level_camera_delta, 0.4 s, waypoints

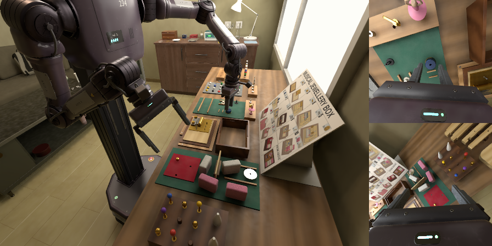R -55 320 384, 52 82 -22, -74 32 -59, 110. L 218 502 824, 0 100 0, -62 0 -78, 40. Base. Camera 550, -3 59 81, 100 5 0

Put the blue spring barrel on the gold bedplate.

R500500500 L501518499501500499500 B500500500
